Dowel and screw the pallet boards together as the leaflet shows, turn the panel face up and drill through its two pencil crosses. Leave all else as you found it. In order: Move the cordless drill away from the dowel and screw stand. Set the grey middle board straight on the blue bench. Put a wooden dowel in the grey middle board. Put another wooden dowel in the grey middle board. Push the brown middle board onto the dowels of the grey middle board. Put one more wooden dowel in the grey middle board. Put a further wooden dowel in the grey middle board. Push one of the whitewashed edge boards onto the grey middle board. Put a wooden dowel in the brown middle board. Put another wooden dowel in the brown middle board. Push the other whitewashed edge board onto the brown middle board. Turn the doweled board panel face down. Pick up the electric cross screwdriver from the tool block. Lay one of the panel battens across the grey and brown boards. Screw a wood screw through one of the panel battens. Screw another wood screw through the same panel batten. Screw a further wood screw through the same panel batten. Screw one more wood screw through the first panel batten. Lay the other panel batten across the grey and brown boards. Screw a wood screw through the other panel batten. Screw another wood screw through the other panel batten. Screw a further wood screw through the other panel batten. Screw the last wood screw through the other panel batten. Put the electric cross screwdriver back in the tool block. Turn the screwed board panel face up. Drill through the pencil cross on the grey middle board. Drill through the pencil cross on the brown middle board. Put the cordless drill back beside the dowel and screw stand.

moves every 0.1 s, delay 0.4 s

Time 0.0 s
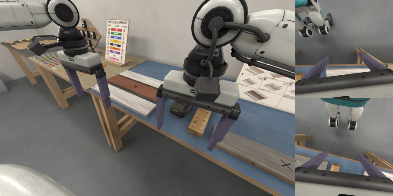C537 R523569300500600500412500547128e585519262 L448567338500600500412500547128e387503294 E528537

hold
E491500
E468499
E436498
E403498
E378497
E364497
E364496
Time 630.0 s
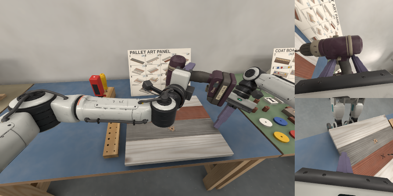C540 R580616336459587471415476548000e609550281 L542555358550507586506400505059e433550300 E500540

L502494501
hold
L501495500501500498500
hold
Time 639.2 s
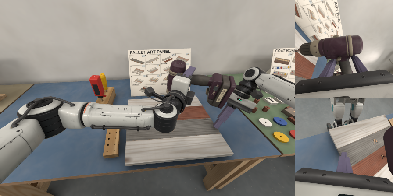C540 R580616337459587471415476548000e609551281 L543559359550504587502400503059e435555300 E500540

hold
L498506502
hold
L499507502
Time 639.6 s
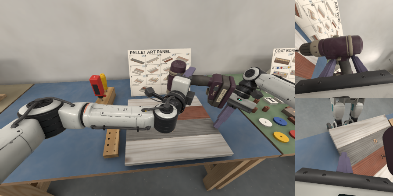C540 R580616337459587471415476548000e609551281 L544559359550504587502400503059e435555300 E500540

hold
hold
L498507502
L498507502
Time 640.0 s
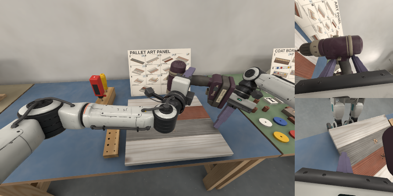C540 R580616337459587471415476548000e609551281 L543560359550504586502400503059e434556300 E500540

L498507502
hold
L498508502
hold
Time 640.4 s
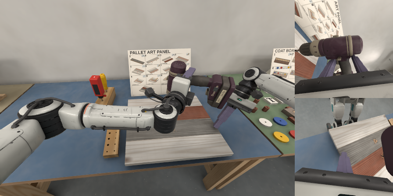C540 R580616337459587471416476548000e609551281 L544560359550504586502400503059e434556300 E500540

L498508502
hold
L498508502
hold
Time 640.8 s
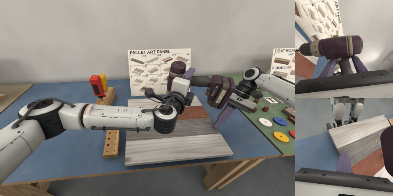C540 R580616337459587471416476548000e609551281 L544560359550504586502400503059e434556300 E500540

L498508503e500500500
L498508503
L498509502
hold
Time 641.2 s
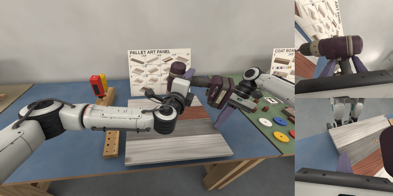C540 R580616337459587471416476548000e609551281 L544561359550504586502400503059e435556300 E500540

hold
hold
L498508503
hold
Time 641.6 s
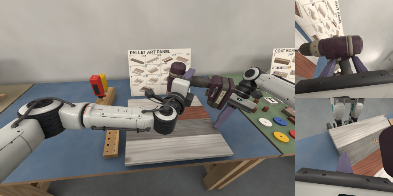C540 R580616337459587471416476548000e609551281 L544561359550504586502400503059e435555300 E500540

L498508502
L498508502
hold
hold
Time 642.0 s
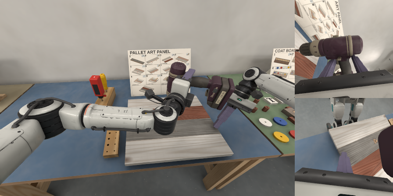C540 R580616337459587471416476548000e609551281 L544561359550504586502400503059e435556300 E500540

hold
hold
hold
L498507502
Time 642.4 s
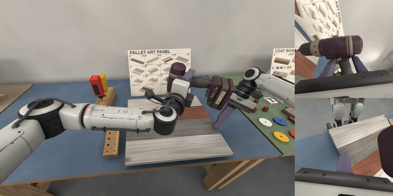C540 R580616337459587471416476548000e609551281 L544562359550504586502400503059e435556300 E500540

hold
hold
hold
L498507502
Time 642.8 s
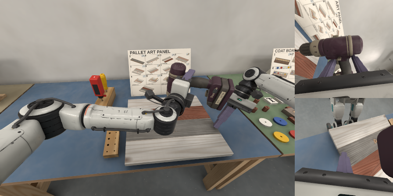C540 R580616337459587471416476548000e609551281 L544562359550504586502400503059e435556300 E500540

hold
hold
hold
L498507502
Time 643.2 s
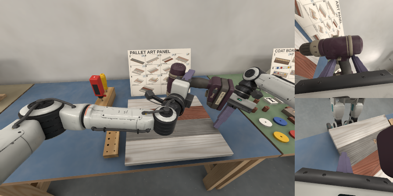C540 R580616337459587471416476548000e609551281 L544562359550504586502400503059e435556300 E500540

hold
hold
hold
hold
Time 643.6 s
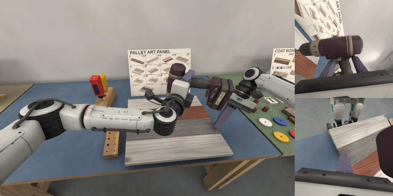C540 R580616337459587471416476548000e609551281 L544563359550504586502400503059e435556299 E500540

L498506502
L498506502
hold
hold
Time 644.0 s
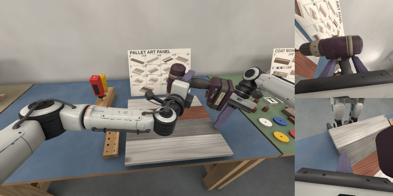C540 R580616337459587471416476548000e609551281 L544563359550504586502400503059e435556299 E500540

hold
hold
hold
L498505502
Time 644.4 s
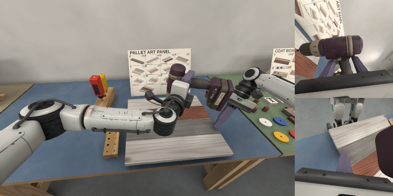C540 R580616337459587471416476548000e609551281 L544563359550504586502400503059e435556299 E500540

hold
L498505502
hold
hold
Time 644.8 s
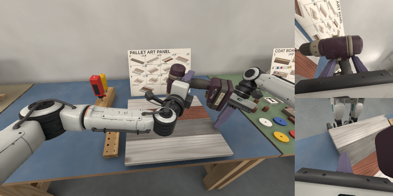C540 R580616337459587471416476548000e609551281 L544563359550504586502400503059e434557299 E500540

hold
hold
hold
hold
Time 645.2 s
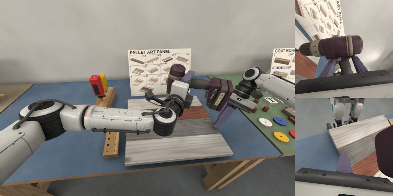C540 R580616337459587471416476548000e609551281 L544563359550504586502400503059e434557299 E500540

L498505501
hold
hold
hold
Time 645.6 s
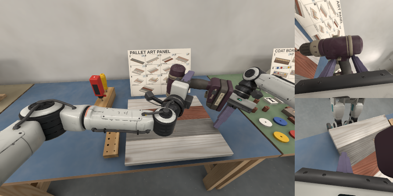C540 R580616337459587471416476548000e609551281 L543564359550504586502400503059e434557299 E500540

hold
L499504502
hold
hold
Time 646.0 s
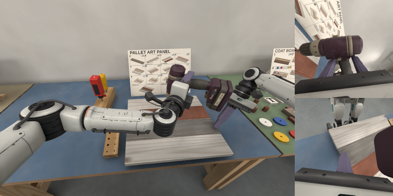C540 R580616337459587471416476548000e609551281 L543564359550504586502400503059e434557299 E500540

hold
hold
hold
hold
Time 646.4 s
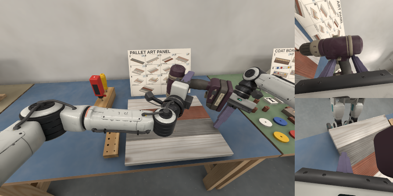C540 R580616337459587471416476548000e609551281 L544564359550504586502400503059e435557299 E500540

hold
hold
hold
hold
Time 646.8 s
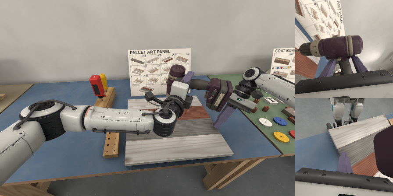C540 R580616337459587471416476548000e609551281 L544564359550504586502400503059e434557299 E500540

hold
hold
hold
hold
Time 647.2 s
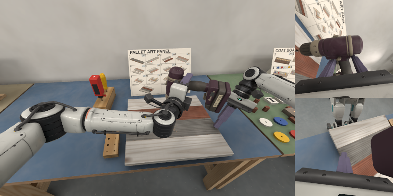C540 R580616336459586471415476548000e609550281 L543567359550505586501400505059e434558298 E500540

hold
hold
hold
hold
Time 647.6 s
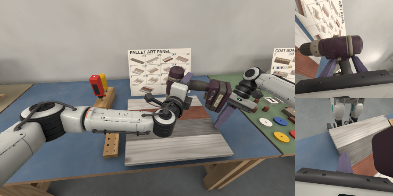C540 R580616336459587471415476548000e609550281 L543566359550505586502400505059e434558299 E500540

hold
hold
hold
hold
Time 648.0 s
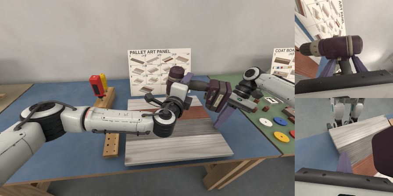C540 R580616336459587471415476548000e609550281 L543566359550505586502400504059e434558299 E500540

hold
hold
hold
hold
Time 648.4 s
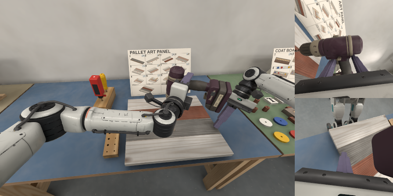C540 R580616336459587471415476548000e609550281 L543566359550505586502400504059e434558299 E500540

hold
hold
hold
hold
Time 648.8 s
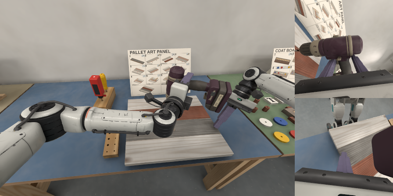C540 R580616336459587471415476548000e609550281 L543566359550505586502400504059e434558299 E500540

hold
hold
hold
hold
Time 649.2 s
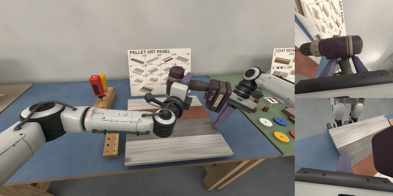C540 R580616336459587471415476548000e609550281 L543566359550505586502400505059e434558299 E500540

hold
hold
hold
hold
